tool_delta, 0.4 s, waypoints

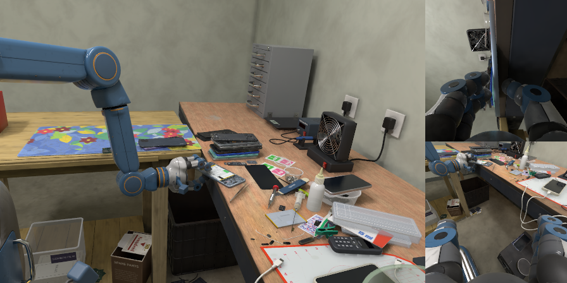R -86 350 277, 41 42 81, 90 -3 -44, 115, tips 0 -72 116, 15 70 117, -15 70 117. L -2 413 826, 90 2 43, -2 100 -1, 16, tips 0 20 116, 15 -19 117, -15 -18 118. Camera 417, 2 35 94, 100 -7 0

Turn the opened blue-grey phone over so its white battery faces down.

R500500500 L505500502500501500499t500500499i500500500m500500500
